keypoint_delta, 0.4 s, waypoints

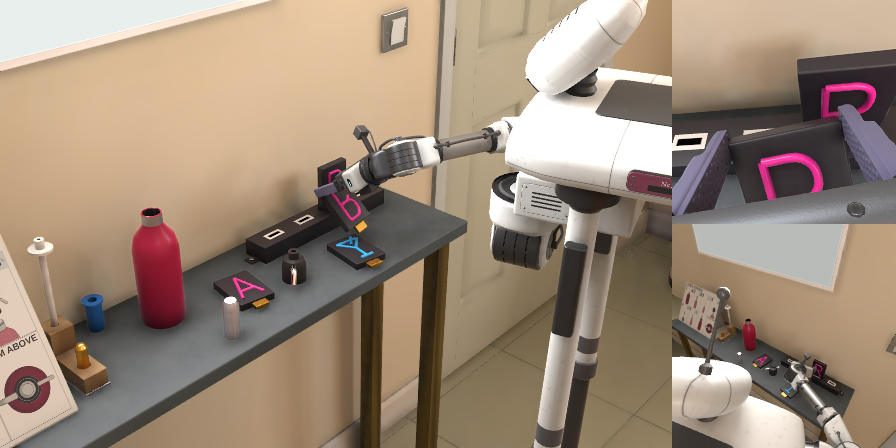R -15 881 1813, -67 52 54, 60 -6 80, 81. Base. Camera 1015, 0 48 88, 100 1 0

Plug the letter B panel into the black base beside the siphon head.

R424515437480381543480390518 B500500500
